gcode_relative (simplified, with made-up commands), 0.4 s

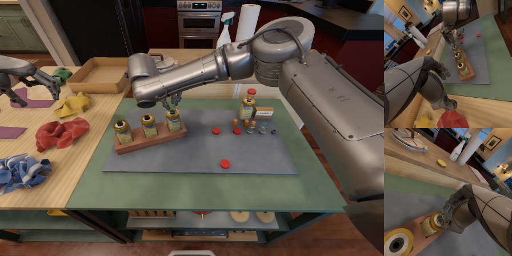R 672 90 188, 4 -2 -100, 82 -57 5, 24, tips 15 30 133, 25 70 135, 7 71 135, -11 46 60. L 545 481 305, 0 0 -100, -54 84 0, 67, tips 12 -9 134, 25 -93 136, 7 -93 135, -11 -43 71. Base. Head 0 46. Camera 135 4 600, 70 0 -72, 0 -100 0

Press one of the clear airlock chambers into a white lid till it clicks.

T1 G91 G1 X0.7 Y0.2 Z8.2 A0.0 B0.0 C0.0 S9.6
T1 M100 (thumb) -1.0 -1.0 0.0
T2 G91 G1 X0.7 Y0.1 Z-0.4 A0.0 B0.0 C0.0 S67.7
